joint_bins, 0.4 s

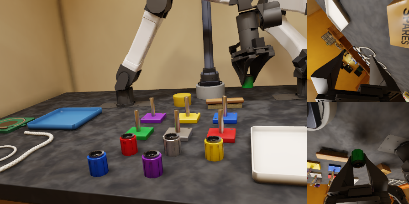R joints 87 32 75 67 103 59, 84 116 68, 23 10 -97, -46 89 -1, 34. L joints -24 -56 156 27 65 25, 282 304 102, 83 -8 -55, -30 76 -57, 75. Camera 986 14 248, -94 -22 -25, -20 98 -10

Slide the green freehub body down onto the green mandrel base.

87 115 121 138 123 89 109 128 128 128 128 128 128 255
